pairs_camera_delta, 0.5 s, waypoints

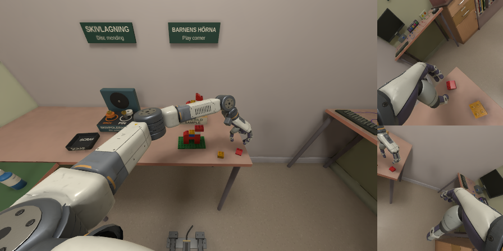R 488 126 212, 0 78 63, 40 -58 71, 96, tips 15 -12 123, 21 106 124, 4 106 125, -13 107 122, -28 104 102. L 255 76 641, 0 78 63, -98 -13 17, 45, tips 15 -17 124, 24 -76 125, 6 -76 125, -10 -40 66, -21 -39 60. Base. Head 23 39. Camera 555, 0 -78 -63

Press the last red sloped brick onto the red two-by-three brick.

R: position x=+0 y=+0 z=+0 | L: position x=+20 y=+33 z=+18 rotation rx=+0.3 ry=+11.2 rz=+9.3 grip=-1 thumb thumb_x=+0 thumb_y=+1 thumb_z=+0 index index_x=+0 index_y=+0 index_z=+0 middle middle_x=+0 middle_y=+1 middle_z=+0 ring ring_x=+0 ring_y=+0 ring_z=+0 little little_x=+1 little_y=+0 little_z=+0 | base forward=+0 left=+0 turn_left=+0.0
